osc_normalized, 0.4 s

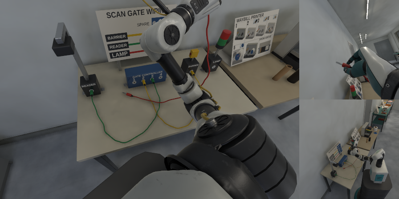R 351 -494 496, 54 -83 -13, -54 -46 71, 4, tips 18 33 125, 16 58 126, 6 46 62, -10 43 56, -22 42 50. Base. Head -40 52. Camera 74 -53 612, 43 -39 -81, -64 -77 3

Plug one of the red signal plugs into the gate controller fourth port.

[-0.057, -0.213, -0.546, -0.062, 0.125, -0.137, 1.00, 0.006, 0.053, -0.026, 0.011, -0.052, -0.031, 0.000, 0.000, 0.000, 0.000, 0.000, 0.000, 0.000, 0.000, 0.000, 0.000, 0.000, 0.000, 0.000, 0.000]
